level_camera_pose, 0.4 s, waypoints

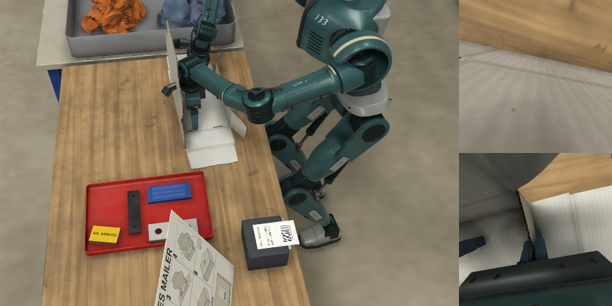R -144 1295 1437, -32 95 -7, -20 0 98, 3. L -125 1297 1263, -1 100 -2, -19 1 98, 110. Base. Camera 2112, 0 77 64, 100 0 0
R464824609468595493480500598003 L469824566499600498481501598110 B500500500

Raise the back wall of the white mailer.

R464827610483598496481500598000 L470820562502600495482505598110
